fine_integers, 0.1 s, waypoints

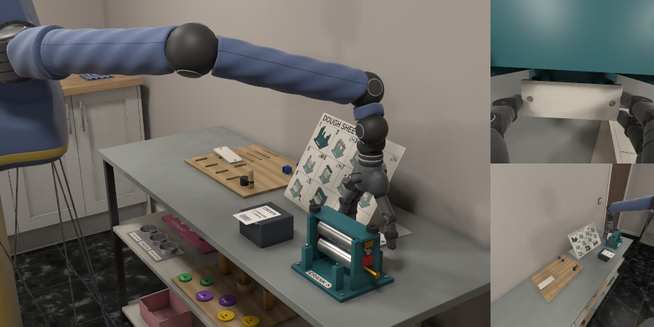R 879 -712 105, 0 -1 -100, -25 97 -1, 139, tips 0 -83 177, 15 78 178, -15 78 179. Base. Camera 195 -2004 812, 26 90 -34, 96 -28 -3
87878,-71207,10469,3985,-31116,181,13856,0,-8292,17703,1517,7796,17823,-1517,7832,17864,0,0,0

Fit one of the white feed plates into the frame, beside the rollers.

86301,-71474,10360,4138,-31164,-20,12368,0,-6583,18030,1517,6179,18089,-1517,6589,18159,-8,-5,-7
